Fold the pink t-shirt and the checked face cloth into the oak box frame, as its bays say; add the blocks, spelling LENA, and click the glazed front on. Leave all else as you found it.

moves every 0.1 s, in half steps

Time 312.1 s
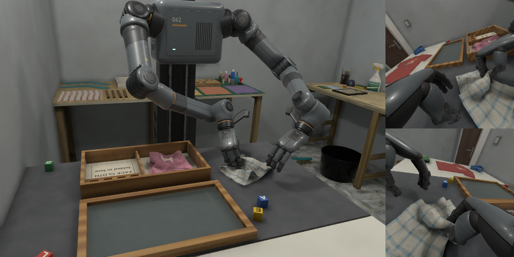C521 R555627500536593492476501403000t517534624i524551625m506551625r487548621e464553501 L586618487478596516567503574053t517488623i527418625m506418625r484418621e611548579

L488500505497500497500t500512500i501489500m500489500r499489500
L481500509496500493500t500509500
L476502512494498492500
L474502514492498492500
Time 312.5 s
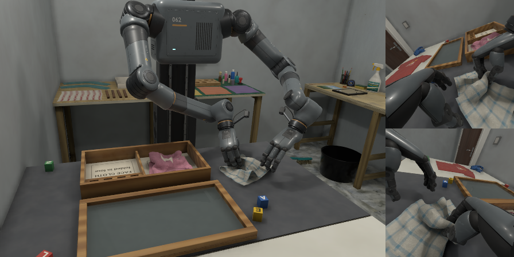C521 R555627500536593492476501403000t517534624i524551625m506551625r487548621e464553501 L582618488482598512567503574073t517498623i528409625m506409625r483408621e611548583

L472504513492500490500
L472506513492500490500
L472508513492498490500
L474514514492498490500
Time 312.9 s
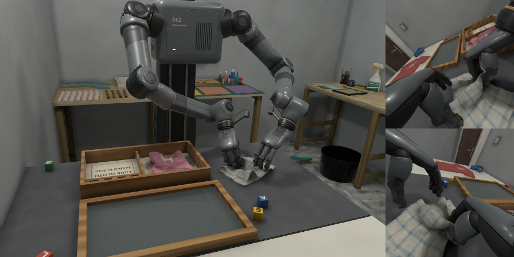C521 R555627500536593492476501403000t517534624i524551625m506551625r487548621e464553501 L576620491490599506566502575074t517499623i528409625m506408625r483408621e610549589

L476520512492498490500
L483524510494498492500
L493524504495498495500
L498526501
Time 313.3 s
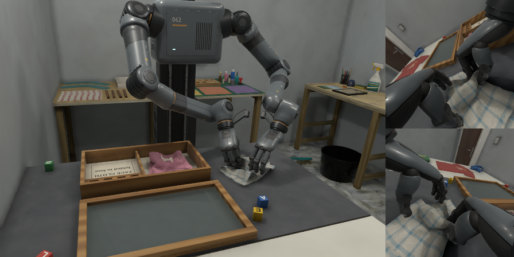C521 R555627500536593492476501403000t517534624i524551625m506551625r487548621e464553501 L573625493495600502565502576074t517499623i528409625m506408625r483408621e608552592

L500526500498500499500
L500520500
L500514500
hold
